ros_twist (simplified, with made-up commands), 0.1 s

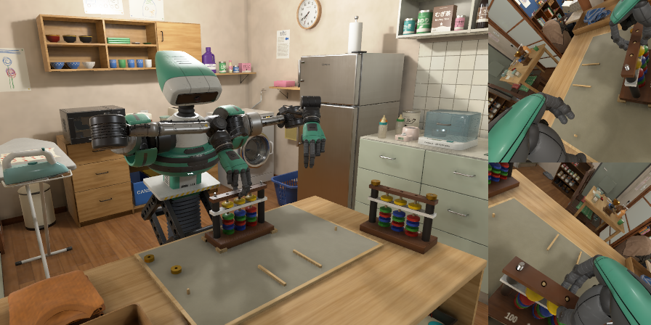R 440 -14 169, -1 2 -100, 100 0 -1, 23, tips 15 25 125, 24 63 126, 6 64 126, -10 43 56, -22 41 51. L 476 255 229, 0 0 -100, -77 64 0, 54, tips 15 -12 125, 23 -81 126, 6 -81 126, -10 -40 66, -21 -39 59. Base. Camera 1298 -607 557, -78 56 -27, 59 81 -2

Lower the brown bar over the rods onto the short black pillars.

right_twist: {linear: {x: -0.003, y: 0.000, z: 0.007}, angular: {x: 0.00, y: 0.00, z: 0.00}}
right_gripper: {position: 0.027}
right_thumb: {thumb_x: -0.001, thumb_y: -0.012, thumb_z: 0.001}
right_index: {index_x: 0.001, index_y: 0.015, index_z: 0.000}
right_middle: {middle_x: 0.000, middle_y: 0.015, middle_z: 0.000}
right_ring: {ring_x: 0.000, ring_y: 0.000, ring_z: 0.000}
right_little: {little_x: 0.000, little_y: 0.000, little_z: 0.000}
left_twist: {linear: {x: 0.000, y: 0.000, z: 0.000}, angular: {x: 0.00, y: 0.00, z: 0.00}}
left_gripper: {position: 0.054}
left_thumb: {thumb_x: 0.000, thumb_y: 0.000, thumb_z: 0.000}
left_index: {index_x: 0.000, index_y: 0.000, index_z: 0.000}
left_middle: {middle_x: 0.000, middle_y: 0.000, middle_z: 0.000}
left_ring: {ring_x: 0.000, ring_y: 0.000, ring_z: 0.000}
left_little: {little_x: 0.000, little_y: 0.000, little_z: 0.000}
cmd_vel: {linear: {x: 0.000, y: 0.000}, angular: {z: 0.00}}
